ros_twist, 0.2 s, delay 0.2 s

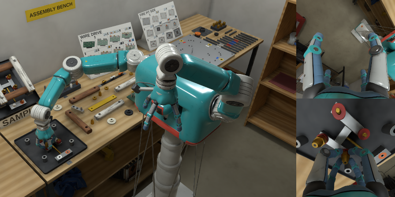R 545 -377 47, 0 0 -100, 12 99 0, 24, tips 0 -19 122, 18 0 122, 0 19 123, -18 0 123. L 434 237 576, 0 0 -100, 0 -100 0, 126, tips 0 73 123, 73 0 123, 0 -73 123, -73 0 123. Base. Camera 1040 700 1240, -59 -52 -62, -69 72 6

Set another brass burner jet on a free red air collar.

right_twist: {linear: {x: 0.000, y: 0.000, z: 0.000}, angular: {x: 0.00, y: 0.00, z: 0.00}}
right_gripper: {position: 0.033}
right_thumb: {thumb_x: 0.000, thumb_y: -0.003, thumb_z: 0.005}
right_index: {index_x: 0.000, index_y: 0.000, index_z: 0.000}
right_middle: {middle_x: 0.000, middle_y: 0.000, middle_z: 0.000}
right_ring: {ring_x: 0.000, ring_y: 0.000, ring_z: 0.000}
left_twist: {linear: {x: 0.000, y: 0.000, z: 0.000}, angular: {x: 0.00, y: 0.00, z: 0.00}}
left_gripper: {position: 0.126}
left_thumb: {thumb_x: 0.000, thumb_y: 0.000, thumb_z: 0.000}
left_index: {index_x: 0.000, index_y: 0.000, index_z: 0.000}
left_middle: {middle_x: 0.000, middle_y: 0.000, middle_z: 0.000}
left_ring: {ring_x: 0.000, ring_y: 0.000, ring_z: 0.000}
cmd_vel: {linear: {x: 0.000, y: 0.000}, angular: {z: 0.00}}
